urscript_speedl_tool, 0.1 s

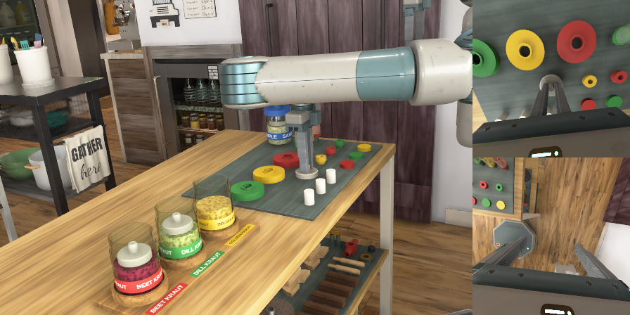R 564 255 1621, 0 100 0, 53 0 85, 128. L 147 494 1258, 0 100 0, 54 0 84, 16. Base. Camera 532, -3 34 94, 100 10 0

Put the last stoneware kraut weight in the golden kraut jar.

speedl(in_tool([0.000, 0.000, 0.000, 0.00, 0.00, 0.00]), a=5) # right
rq_move(0) # right
speedl(in_tool([-0.005, -0.006, -0.021, 0.00, 0.00, 0.00]), a=5) # left
rq_move(238) # left
set_base([0.000, 0.000, 0.00])
